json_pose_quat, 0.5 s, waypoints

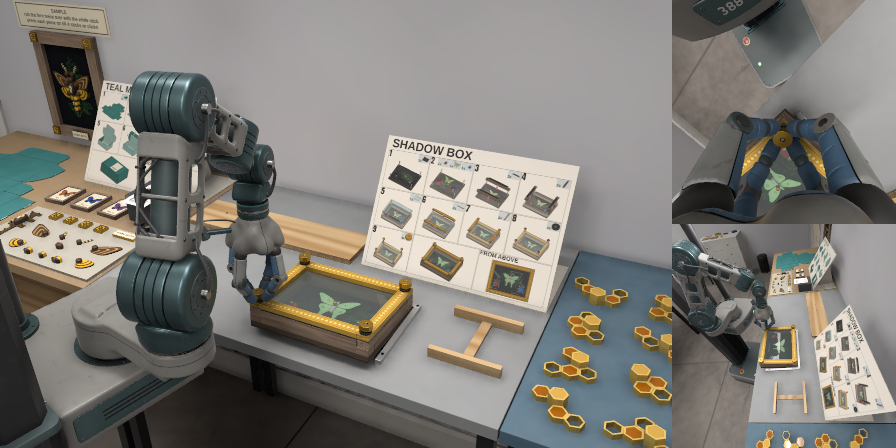R 329 -42 90, -11 -7 -99, 96 25 -13, 18, tips 0 -20 157, 18 0 157, 0 17 156, -18 0 157. Base. Camera -345 -940 846, 62 62 -48, 69 -72 -4
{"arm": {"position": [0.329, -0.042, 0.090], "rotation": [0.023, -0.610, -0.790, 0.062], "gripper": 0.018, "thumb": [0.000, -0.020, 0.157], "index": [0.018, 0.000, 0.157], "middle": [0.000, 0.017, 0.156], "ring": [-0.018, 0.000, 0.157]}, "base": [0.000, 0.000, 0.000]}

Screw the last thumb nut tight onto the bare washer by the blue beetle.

{"arm": {"position": [0.324, -0.043, 0.081], "rotation": [0.004, -0.613, -0.790, 0.035], "gripper": 0.003, "thumb": [0.001, 0.004, 0.143], "index": [-0.018, -0.001, 0.130], "middle": [0.003, -0.015, 0.134], "ring": [0.022, -0.001, 0.126]}}
